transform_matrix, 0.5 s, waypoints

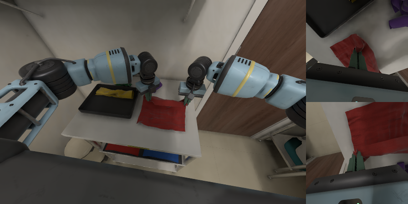R 550 -115 97, 1 0 -100, 2 100 0, 2. L 554 92 98, 1 0 -100, 70 -71 0, 2. Base. Head 8 50. Camera 176 11 519, 64 9 -76, 15 -99 0
right matrix: -1.000 0.016 0.006 0.550 0.016 1.000 0.002 -0.115 -0.006 0.002 -1.000 0.097; gripper: 0.002
left matrix: 0.711 0.704 0.006 0.554 0.704 -0.711 0.003 0.092 0.006 0.002 -1.000 0.098; gripper: 0.002
base: 0.000 0.000 0.000
head: 0.146 0.867

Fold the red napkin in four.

right matrix: -1.000 0.020 0.002 0.529 0.020 1.000 0.000 -0.095 -0.002 0.000 -1.000 0.091; gripper: 0.000
left matrix: 0.711 0.703 0.005 0.535 0.703 -0.711 0.005 0.112 0.007 0.000 -1.000 0.092; gripper: 0.000
